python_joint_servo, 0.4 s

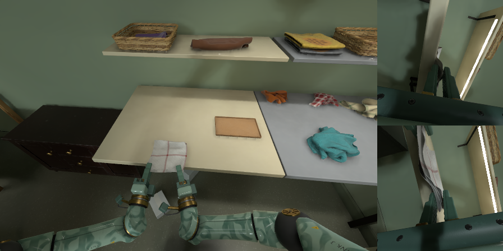R joints 39 5 -107 73 -39 -88 55, 428 79 834, 94 35 2, -2 -2 100, 13. L joints 12 37 -68 94 -62 -78 54, 428 205 832, 100 1 3, -3 1 100, 11. Torso joints 368. Base. Head 6 46. Camera 136 8 1406, 69 7 -72, 10 -99 0
right.servo_j([0.688, 0.082, -1.863, 1.271, -0.684, -1.535, 0.965])
right.gripper.move(0.013)
left.servo_j([0.205, 0.653, -1.189, 1.633, -1.082, -1.362, 0.945])
left.gripper.move(0.011)
torso.move(0.368)
base.move(0.000, 0.000, 0.000)
head.move(0.101, 0.800)

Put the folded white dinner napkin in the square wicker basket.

right.servo_j([0.689, 0.084, -1.862, 1.281, -0.672, -1.528, 0.953])
left.servo_j([0.205, 0.656, -1.188, 1.640, -1.073, -1.356, 0.936])
